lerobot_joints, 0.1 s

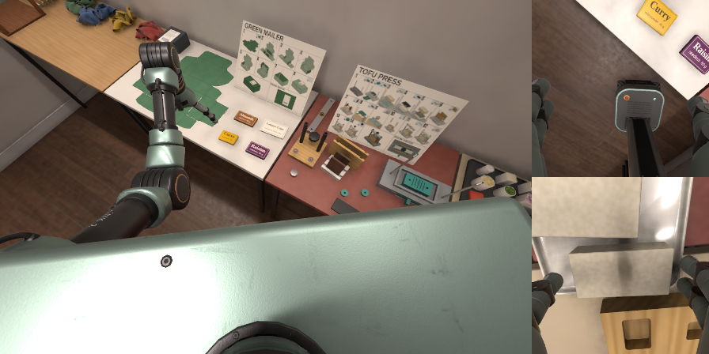R joints -47 63 58 103 -38 -10, 92 -699 46, 0 0 -100, 77 -64 0, 112, tips 0 -65 146, 12 64 147, -12 64 147. L joints 37 -6 76 -5 -113 92, 590 194 266, 0 0 -100, 0 -100 0, 126, tips 0 75 145, 12 -74 147, -12 -74 147. Torso joints 945. Base. Camera 111 -9 832, 39 -4 -92, -11 -99 0
{"right_j1.pos": -47.3, "right_j2.pos": 63.3, "right_j3.pos": 57.6, "right_j4.pos": 102.7, "right_j5.pos": -38.4, "right_j6.pos": -10.3, "right_grip.pos": 89, "right_thumb_x.pos": 0.0, "right_thumb_y.pos": -65.3, "right_thumb_z.pos": 145.7, "right_index_x.pos": 11.5, "right_index_y.pos": 64.0, "right_index_z.pos": 146.9, "right_middle_x.pos": -11.5, "right_middle_y.pos": 64.0, "right_middle_z.pos": 146.8, "left_j1.pos": 36.9, "left_j2.pos": -5.7, "left_j3.pos": 75.7, "left_j4.pos": -4.9, "left_j5.pos": -112.6, "left_j6.pos": 91.6, "left_grip.pos": 100, "left_thumb_x.pos": 0.0, "left_thumb_y.pos": 75.1, "left_thumb_z.pos": 145.4, "left_index_x.pos": 11.5, "left_index_y.pos": -74.1, "left_index_z.pos": 146.5, "left_middle_x.pos": -11.5, "left_middle_y.pos": -74.1, "left_middle_z.pos": 146.5, "t1.pos": 945.0, "forward.pos": 0.0, "left.pos": 0.0, "turn_left.pos": 0.0}

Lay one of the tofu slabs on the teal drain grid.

{"right_j1.pos": -45.2, "right_j2.pos": 61.9, "right_j3.pos": 56.2, "right_j4.pos": 100.9, "right_j5.pos": -39.2, "right_j6.pos": -10.8, "right_grip.pos": 89, "right_thumb_x.pos": 0.0, "right_thumb_y.pos": -65.8, "right_thumb_z.pos": 146.0, "right_index_x.pos": 11.5, "right_index_y.pos": 63.7, "right_index_z.pos": 146.8, "right_middle_x.pos": -11.5, "right_middle_y.pos": 63.7, "right_middle_z.pos": 146.8, "left_j1.pos": 36.9, "left_j2.pos": -5.7, "left_j3.pos": 75.7, "left_j4.pos": -4.9, "left_j5.pos": -112.6, "left_j6.pos": 91.6, "left_grip.pos": 100, "left_thumb_x.pos": 0.0, "left_thumb_y.pos": 75.2, "left_thumb_z.pos": 145.4, "left_index_x.pos": 11.5, "left_index_y.pos": -74.1, "left_index_z.pos": 146.5, "left_middle_x.pos": -11.5, "left_middle_y.pos": -74.1, "left_middle_z.pos": 146.5, "t1.pos": 945.0, "forward.pos": 0.0, "left.pos": 0.1, "turn_left.pos": 0.0}
